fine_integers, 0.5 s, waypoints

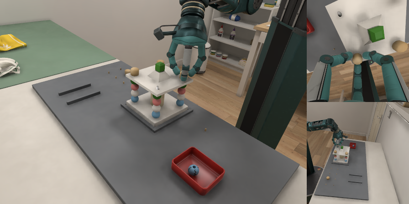R 330 260 154, 0 0 -100, -13 -99 0, 29, tips 0 -24 152, 19 11 152, -20 11 153. Base. Camera 425 835 429, -1 -83 -56, -100 -2 5
32973,25975,15357,31313,-1990,37,2924,0,-2354,15187,1930,1114,15207,-1986,1146,15261,0,0,0

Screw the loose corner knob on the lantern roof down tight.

32979,26061,15439,28655,12902,-81,1997,0,-1681,15270,1449,825,15272,-1502,898,15255,10,-2,3
